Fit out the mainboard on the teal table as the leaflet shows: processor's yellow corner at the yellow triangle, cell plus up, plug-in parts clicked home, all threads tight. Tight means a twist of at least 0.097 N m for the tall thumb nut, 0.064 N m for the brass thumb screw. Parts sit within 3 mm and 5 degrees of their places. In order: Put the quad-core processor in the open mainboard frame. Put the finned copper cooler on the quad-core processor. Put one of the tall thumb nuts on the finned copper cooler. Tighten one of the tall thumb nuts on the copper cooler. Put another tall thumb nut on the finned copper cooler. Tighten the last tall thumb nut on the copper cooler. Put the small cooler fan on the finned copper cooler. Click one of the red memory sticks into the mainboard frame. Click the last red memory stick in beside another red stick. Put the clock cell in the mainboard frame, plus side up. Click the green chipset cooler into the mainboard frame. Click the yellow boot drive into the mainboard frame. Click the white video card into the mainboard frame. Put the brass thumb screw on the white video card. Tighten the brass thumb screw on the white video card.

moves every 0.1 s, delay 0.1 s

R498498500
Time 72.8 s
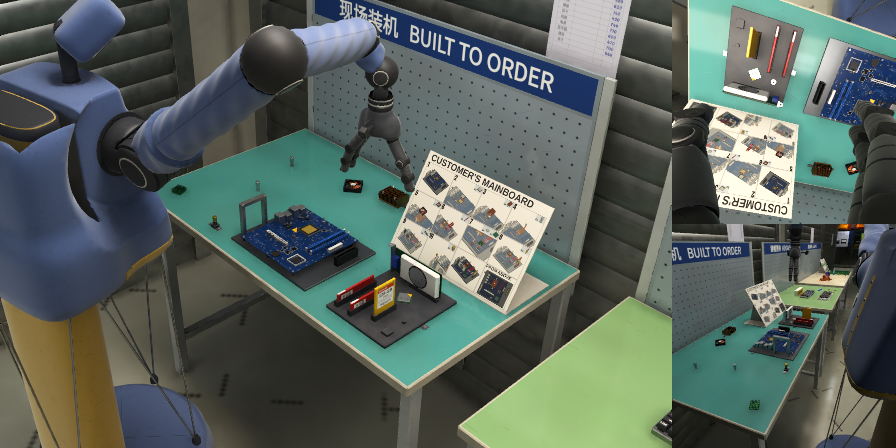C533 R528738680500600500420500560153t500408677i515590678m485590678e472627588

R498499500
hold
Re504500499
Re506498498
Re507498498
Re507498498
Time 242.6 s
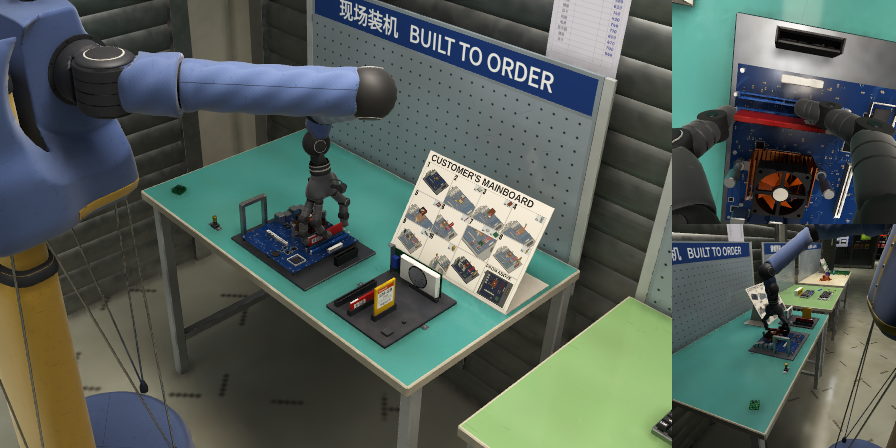C533 R498811729514598485432499426093t500436676i515520672m485581675e518672654

R499505499
R499506499
R498506499
R498506499t500537496i500501500m500455502
R498507499
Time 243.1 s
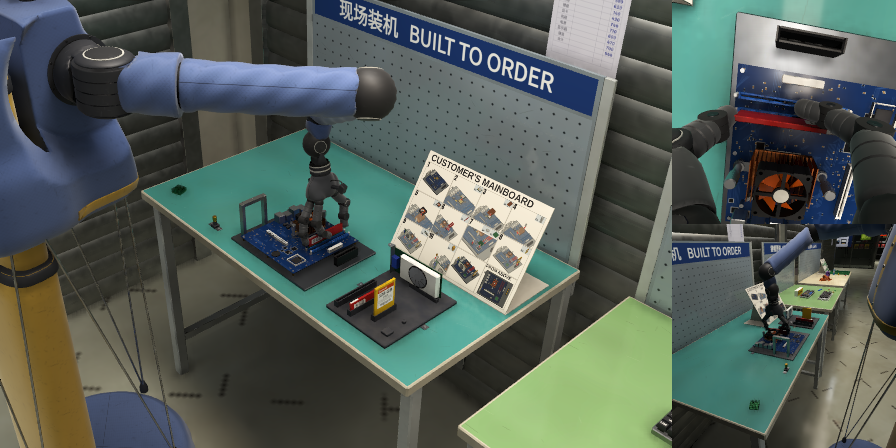C533 R499811729514598485432499426092t500437676i515520672m485582675e518673654

R498503499
R497500498
R497500498
hold
hold
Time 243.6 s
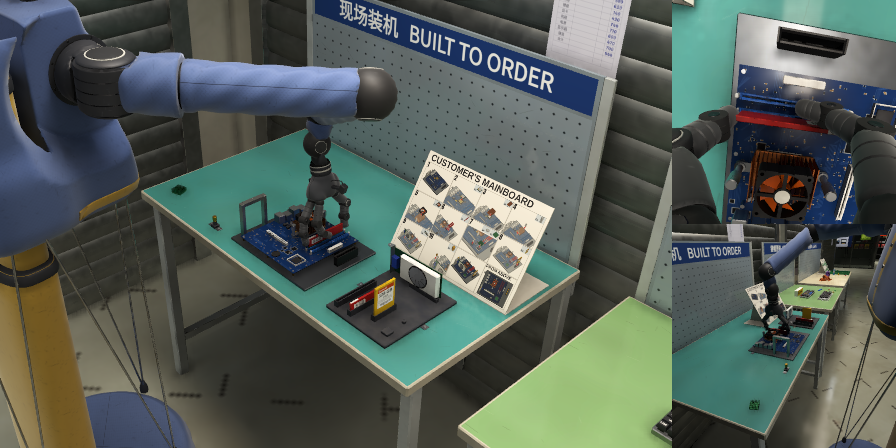C533 R499811729514598486432499426092t500438676i515521672m485584674e518673654

R497499499t500518500m500476504
Rt500501500m500500501
R497499499t500499500i500501503m500502500
R497497499t500498500i500503504m500503500
R497489499t500497500i500504504m500503500
R498482498t500493500i500517504m500505501
R498481489t500485500i500541504m500505502
R498485477t500484501i500543503m500503503e500491477
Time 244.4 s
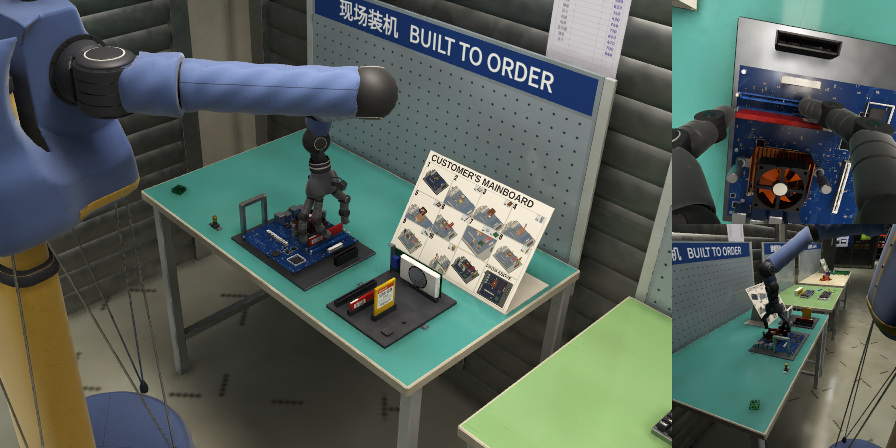C533 R498808728514598485432499426104t500432676i515528677m485589674e518671653

R499491463t500489501i500536500m500500503
R500494453i500522498m500498502
R501496445t500499500i500512498m500497501
R503496441t500501500i500506498m500496500
R507497441i500503499m500495500e488498435
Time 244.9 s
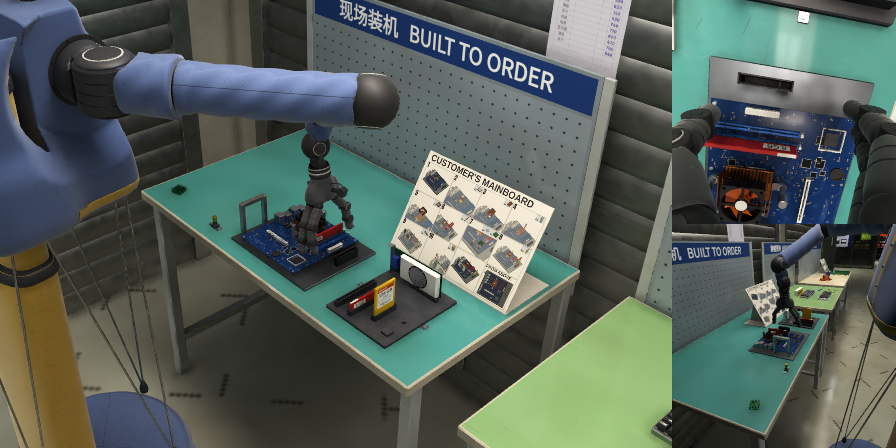C533 R499803708514598486432499426146t500416677i515578679m485591678e517668631

R512497441499500499500m500494500e485498434
R518497445m500494500e482499436
R525498446m500495500e478500437
R531498452e478500442
R534499456e478501451
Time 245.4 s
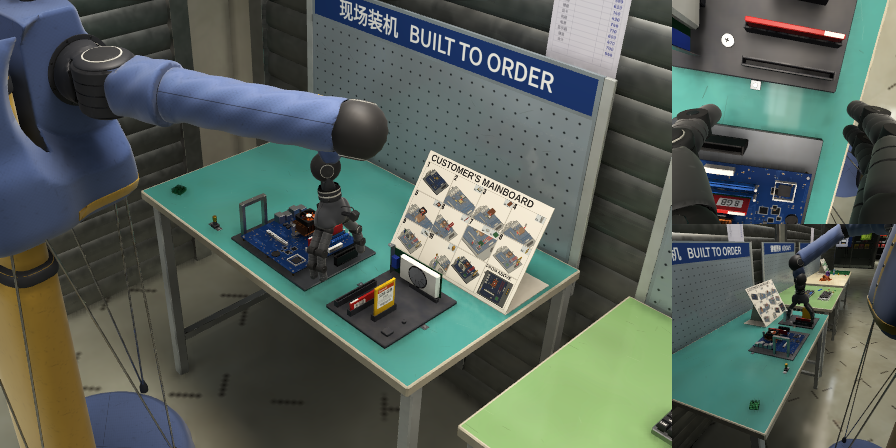C533 R507803677514598485433499426142t500417677i515580678m485582678e509667596

R532499465
R530498472
R523498481500499499500
R516498487
R507498494
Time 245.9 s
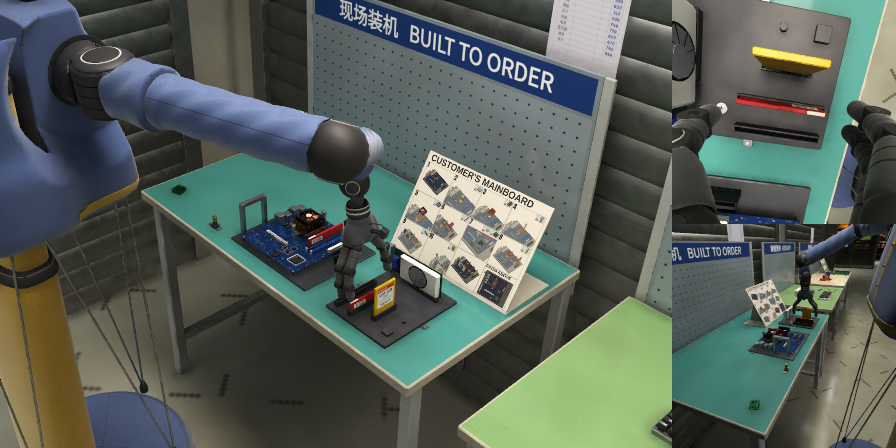C533 R523803659514598485433498426141t500417677i515580678m485581678e499667577

hold
hold
hold
R498507501499501499500
R496516503499502500500
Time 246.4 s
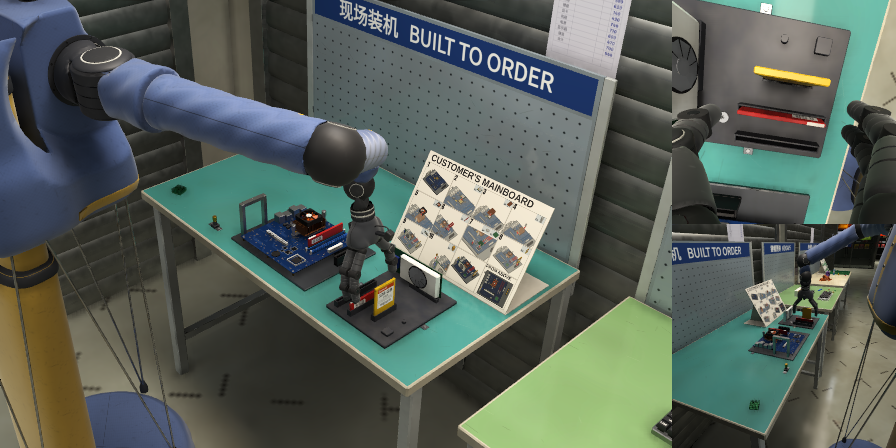C533 R526803657514598485433499426141t500417677i515580678m485581678e498668576

R496520503
R498518502500501500500
R498515500
R498510500
R498505500
